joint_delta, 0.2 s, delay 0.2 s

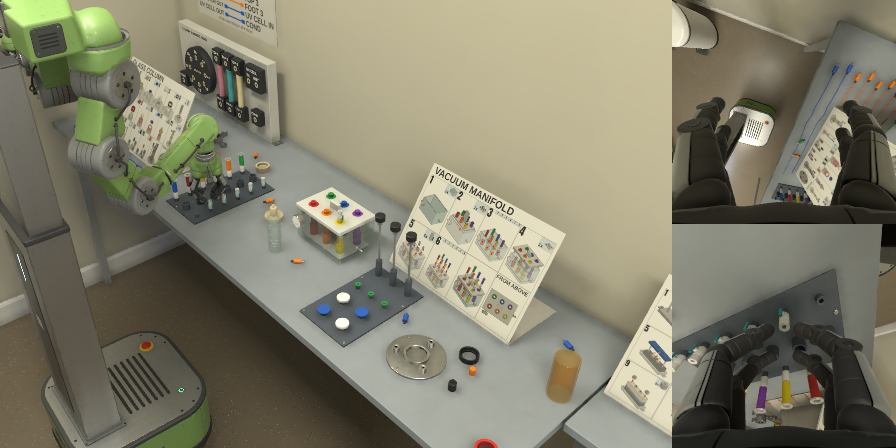R joints -26 -23 39 88 149 117 8, 386 -10 59, 7 19 -98, -94 34 0, 20, tips 18 -18 147, 18 18 146, -18 18 147, -18 -18 147. L joints 85 10 78 27 114 155 -133, 121 687 284, 0 -1 -100, 95 32 0, 126, tips 18 74 147, 18 -74 147, -18 -74 147, -18 74 147. Torso joints 788. Base. Camera -418 -1652 1204, 51 64 -58, 78 -62 0

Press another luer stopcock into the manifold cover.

R500506481493520468514499t500501500i500500499m500500500r500500500 B500500500
